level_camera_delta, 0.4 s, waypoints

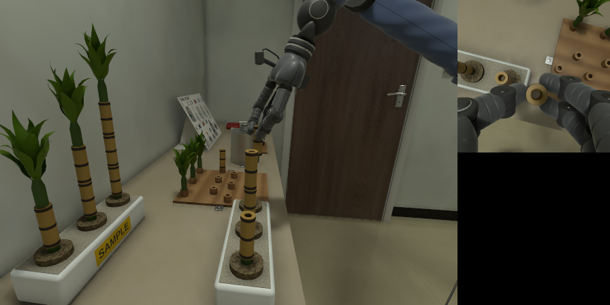R 74 111 543, -40 92 -2, -6 0 100, 12, tips 0 -18 176, 15 15 178, -15 18 178. Base. Camera 344, 0 29 96, 100 -1 0

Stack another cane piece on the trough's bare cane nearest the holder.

R509484449500497500488t500506498i500495498m500494498 B500500500
